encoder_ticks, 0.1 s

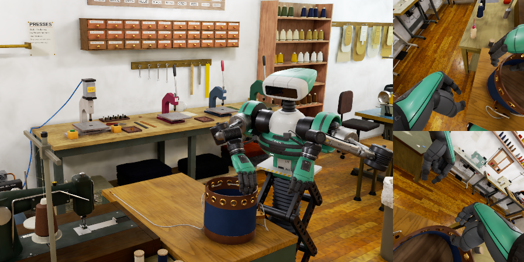R joints 88 -1 -63 51 78 -71 -17, 586 131 1086, 0 0 -100, 43 90 0, 33, tips 15 23 124, 21 70 125, 4 71 125, -12 71 122, -28 73 109. L joints 75 68 -53 108 80 -88 70, 491 266 1095, -16 -43 -89, -85 -40 35, 8, tips 15 -31 124, 15 -63 126, 7 -44 74, -10 -40 66, -22 -39 59. Torso joints 297. Base. Camera 1875 933 1708, -75 -61 -25, -64 77 2
3047,2031,1332,2631,2937,1241,1854,33,15,23,124,21,70,125,4,71,125,-12,71,122,-28,73,109,2896,2820,1442,3272,2957,1047,2846,8,15,-31,124,15,-63,126,7,-44,74,-10,-40,66,-22,-39,59,297,0,0,2048

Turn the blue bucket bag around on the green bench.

3035,2031,1329,2630,2931,1251,1850,25,15,29,124,21,66,125,4,66,125,-12,66,122,-28,68,109,2896,2820,1442,3272,2957,1047,2846,8,15,-31,124,15,-63,126,7,-44,74,-10,-40,66,-21,-40,58,297,0,0,2048
